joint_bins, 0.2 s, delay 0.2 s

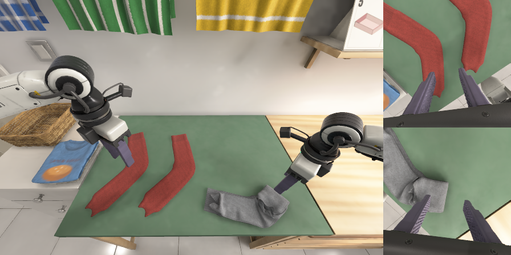R joints 70 74 -82 123 -100 84 8, 361 -321 867, 0 0 -100, 66 -75 0, 70. L joints 88 53 -80 119 -88 98 37, 392 213 970, 0 1 -100, -49 -87 -1, 49. Torso joints 370. Base. Head 0 45. Camera 151 0 1342, 71 0 -71, 0 -100 0

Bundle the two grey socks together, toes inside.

120 129 125 124 129 119 124 126 128 128 128 128 128 128 128 99 128 128 128 128 128 128
